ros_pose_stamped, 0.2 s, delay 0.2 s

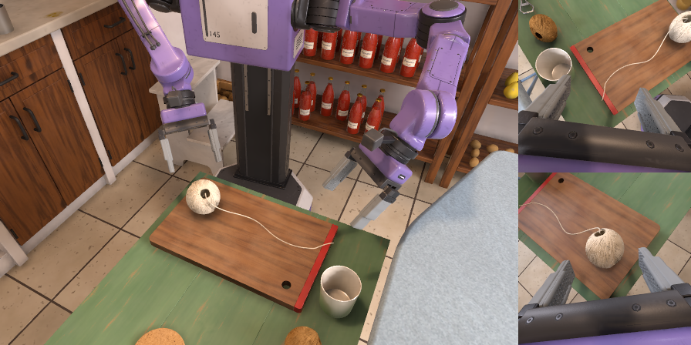R 548 69 124, 51 41 -75, 63 -78 0, 94. L 592 406 157, 41 -47 -78, -76 -65 -1, 94. Camera 1094 419 686, -68 -25 -69, -33 94 -1
right_pose: {position: {x: 0.5479, y: 0.0691, z: 0.1243}, orientation: {x: -0.883, y: -0.312, z: -0.331, w: 0.115}}
right_gripper: {position: 0.0940}
left_pose: {position: {x: 0.5916, y: 0.4061, z: 0.1574}, orientation: {x: 0.857, y: -0.396, z: 0.300, w: 0.135}}
left_gripper: {position: 0.0940}

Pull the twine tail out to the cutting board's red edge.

right_pose: {position: {x: 0.5308, y: 0.0555, z: 0.1570}, orientation: {x: -0.884, y: -0.312, z: -0.328, w: 0.116}}
left_pose: {position: {x: 0.5888, y: 0.4095, z: 0.1710}, orientation: {x: 0.857, y: -0.397, z: 0.299, w: 0.136}}
